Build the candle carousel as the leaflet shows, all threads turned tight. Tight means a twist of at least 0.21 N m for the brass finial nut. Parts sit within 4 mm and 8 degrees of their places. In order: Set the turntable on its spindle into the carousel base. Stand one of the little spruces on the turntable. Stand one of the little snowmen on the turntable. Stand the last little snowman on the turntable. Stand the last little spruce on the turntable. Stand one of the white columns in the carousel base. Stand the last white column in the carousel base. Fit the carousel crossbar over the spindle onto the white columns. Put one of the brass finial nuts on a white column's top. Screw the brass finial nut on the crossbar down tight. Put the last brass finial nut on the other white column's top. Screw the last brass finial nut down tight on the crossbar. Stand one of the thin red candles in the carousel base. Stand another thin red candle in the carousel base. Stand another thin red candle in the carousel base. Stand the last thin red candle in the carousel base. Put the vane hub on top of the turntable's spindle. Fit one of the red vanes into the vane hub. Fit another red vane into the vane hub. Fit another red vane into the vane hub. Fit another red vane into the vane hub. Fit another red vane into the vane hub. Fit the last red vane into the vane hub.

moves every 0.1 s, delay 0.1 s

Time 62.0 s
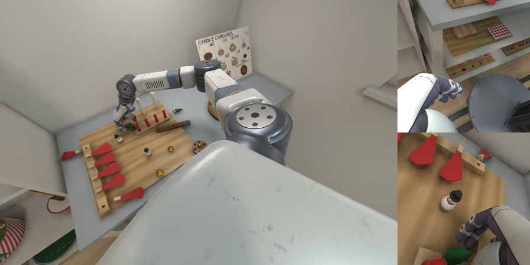C555 R412636354513599505409514461035t515522624i524572625m507572625r490540566l479539560e507572363 L434629174568574501541463417096t515512623i521394624m504394625r487393622l472396602e480588111 E442555

hold
hold
Rt500505500i500496500m500495500
hold
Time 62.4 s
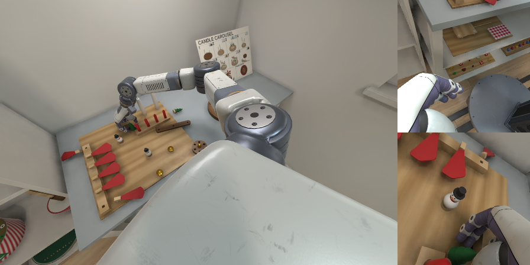C555 R412637354513599505409514461035t515522624i524572625m507572625r490540566l479539560e507573363 L434629174568574501541463417096t515512623i521394624m504394625r487393622l472396602e480588111 E442555

Rm500495500
Rt500504500i500496500m500495500
Ri500496500m500495500
Rt500503500i500496500m500495500
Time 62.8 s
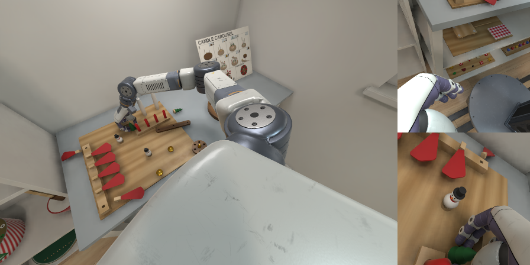C555 R412637354513599505409514461023t515527624i524567625m507565625r490540566l479539560e507572363 L434629174568574501541463417096t515512623i521394624m504394625r487393622l472396602e480588111 E442555

Rt500503500i500496500m500495500
Rt500504500i500496500m500495500
Rt500499500i500496500m499500500
Ri500496500
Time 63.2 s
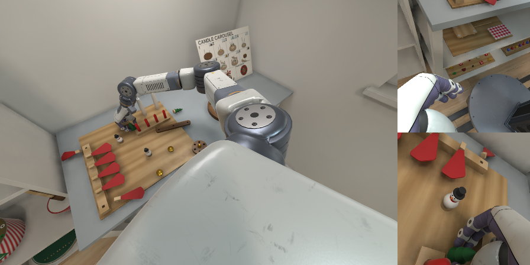C555 R412637354513599505409514461017t515529625i524562625m507561626r490540566l479539560e507572363 L434629174568574501541463417096t515512623i521394624m504394625r487393622l472396602e480588111 E442555

Rt500504499i499500500m500497499
Rt501508499i499500500m500496499r500500498l500500498
Rt501507499r500500497
Rt500505499i500499499l500500497
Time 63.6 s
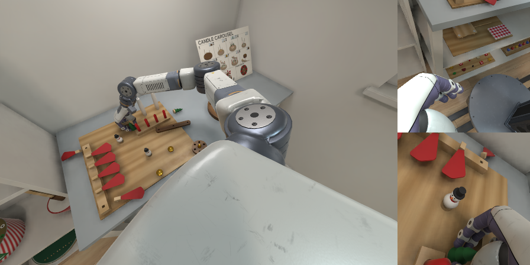C555 R412637354513599505409514461016t515530624i523562626m506561626r490540565l479539559e507572363 L434629174568574501541463417096t515512623i521394624m504394625r487393622l472396602e480588111 E442555

Rt500504499i500498499r500500497
Rl500500498
Rr499501498l500501498
hold
R500495500
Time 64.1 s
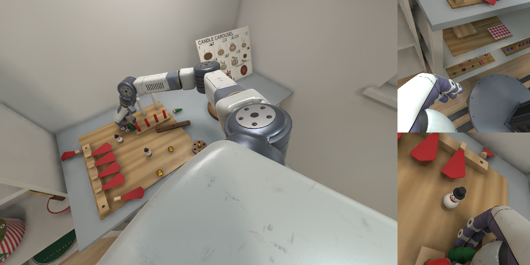C555 R412637354513599505409514461016t515530624i524562625m506561626r490541561l479540555e507572363 L434629174568574501541463417096t515512623i521394624m504394625r487393622l472396602e480588111 E442555

R500485500e501490502
R499472500m500496498r500500499
R499463500
R500464500t500505499
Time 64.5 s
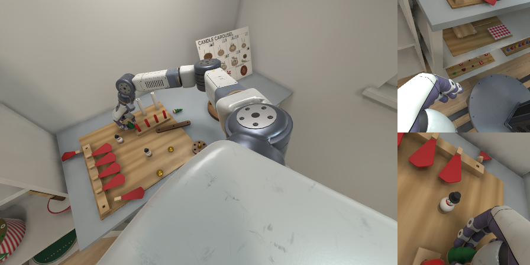C555 R412632354513599505409514461016t515530624i524561625m506561626r490541561l478540555e508570363 L434630174568574501541463417096t515512623i521394624m504394625r487393622l472396602e480588111 E442555

R500469500
R500481500
R500491500r500501499l500500499
hold
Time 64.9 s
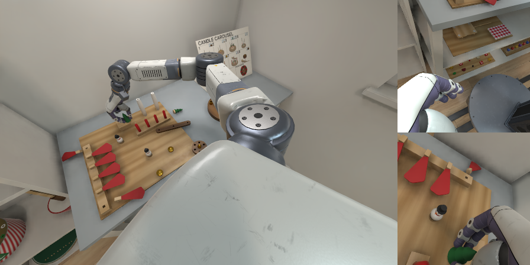C555 R412620354513599505409514461016t515530624i524561625m506561626r490541560l478540555e509566364 L434630174568574501541463417096t515512623i521394624m504394625r487393622l472396602e480589111 E442555

hold
hold
R500499500 L500499500
R500495500e500493500 L500495500e500495500
R500489500e500486500 L500489500e500488500
